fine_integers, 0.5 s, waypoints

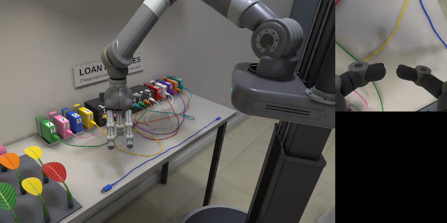R 533 86 98, -5 5 -100, -39 92 7, 15, tips 0 -20 158, 30 125 157, 0 18 160, -30 125 156. Base. Camera 223 848 608, 16 -88 -46, -97 -22 8
53314,8569,9795,6209,-30402,-989,1463,0,-2006,15755,3034,12506,15651,0,1788,15993,-3034,12487,15637,0,0,0

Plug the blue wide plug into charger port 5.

49612,22188,9665,14473,-27479,-976,1487,0,-2034,15760,3034,12499,15659,0,1825,15989,-3034,12552,15597,3,0,1
